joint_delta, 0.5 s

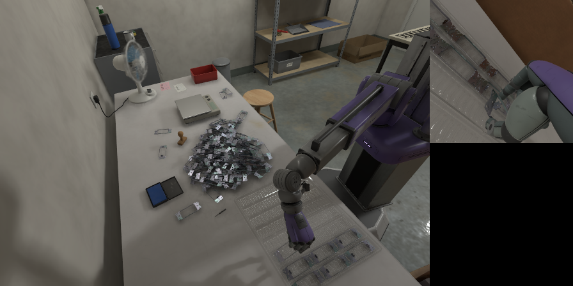R joints -25 86 151 37 -71 -87, 618 383 60, 16 5 -99, -19 98 1, 15, tips 15 22 122, 14 72 123, 7 33 78, -9 30 70, -18 31 63. Torso joints 554. Base. Camera 891 629 819, -12 -73 -68, -97 24 -9

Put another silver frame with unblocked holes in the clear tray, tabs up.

R498475498505533477485t501506498i501492499m500500499r500500498l501500501 B500500500
